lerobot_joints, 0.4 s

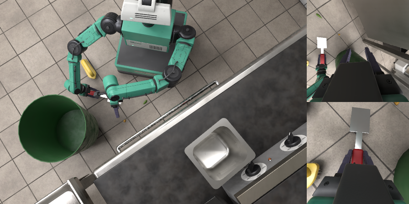R joints 42 54 -79 56 125 -58 -113, 389 -317 17, 1 58 -81, 100 -1 0, 35. L joints 105 -3 -83 61 -108 96 -11, 511 -86 442, 46 10 -88, 83 29 47, 45. Torso joints 113. Camera 610 134 1817, -13 -3 -99, -19 98 0
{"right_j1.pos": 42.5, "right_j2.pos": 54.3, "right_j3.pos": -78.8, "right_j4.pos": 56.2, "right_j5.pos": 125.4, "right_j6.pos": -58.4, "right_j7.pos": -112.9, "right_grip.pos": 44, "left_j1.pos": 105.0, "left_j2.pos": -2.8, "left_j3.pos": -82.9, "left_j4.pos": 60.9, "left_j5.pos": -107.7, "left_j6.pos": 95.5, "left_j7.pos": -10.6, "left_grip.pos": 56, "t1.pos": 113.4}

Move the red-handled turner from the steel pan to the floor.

{"right_j1.pos": 42.7, "right_j2.pos": 54.3, "right_j3.pos": -79.1, "right_j4.pos": 56.3, "right_j5.pos": 124.9, "right_j6.pos": -58.4, "right_j7.pos": -112.3, "right_grip.pos": 63, "left_j1.pos": 105.0, "left_j2.pos": -2.8, "left_j3.pos": -82.9, "left_j4.pos": 60.9, "left_j5.pos": -107.7, "left_j6.pos": 95.5, "left_j7.pos": -10.6, "left_grip.pos": 56, "t1.pos": 113.3}
